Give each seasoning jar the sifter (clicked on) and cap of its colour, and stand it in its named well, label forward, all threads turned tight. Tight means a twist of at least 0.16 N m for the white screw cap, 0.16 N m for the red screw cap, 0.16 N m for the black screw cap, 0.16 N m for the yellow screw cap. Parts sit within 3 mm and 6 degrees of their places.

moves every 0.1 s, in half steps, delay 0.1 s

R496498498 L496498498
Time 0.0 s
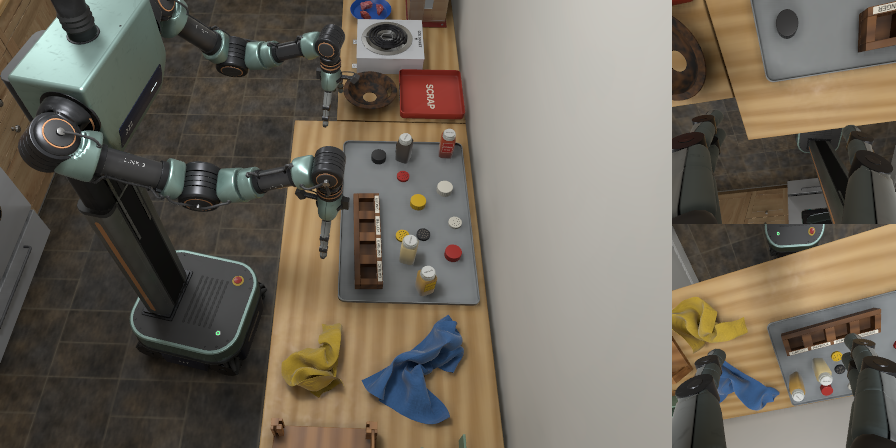C556 R489792442500600500524500597126t500425646i512574647m488574647e413758450 L489807565500600500477500403126t500575645i512426647m488426647e416776583

L502494493500500497500
L512490484502500496500
L531484465502500490500
L549478444504498486500
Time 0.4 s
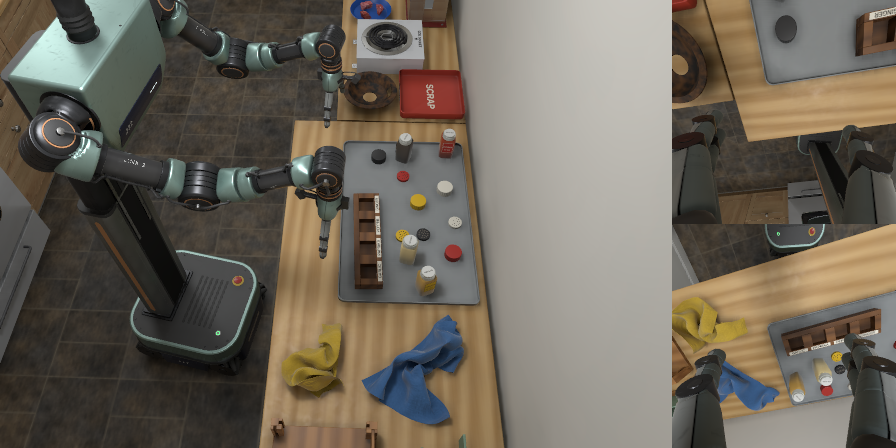C556 R489792443500600500524500597126t500425646i512574647m488574647e413758450 L491806563502600501477501403126t500575645i512426647m488426647e417776582

L566470426504498480500
L577464414504498478500
L581464410506498476500
L584462408506498476500
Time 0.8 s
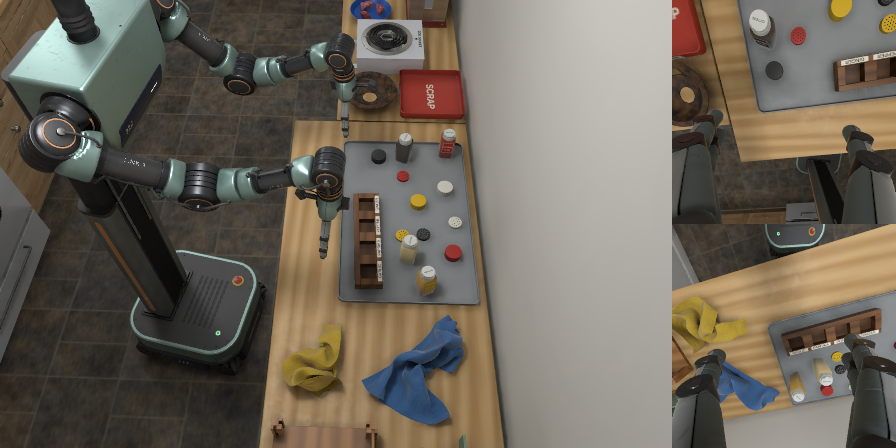C556 R489792442500600500524500597126t500425646i512574647m488574647e413758450 L506801548516599503479507403126t500575645i512426647m488426647e424775565

L583462409505498475500
L583462409505498475500
L579464415505498475500
R497498500 L575466419503498476500
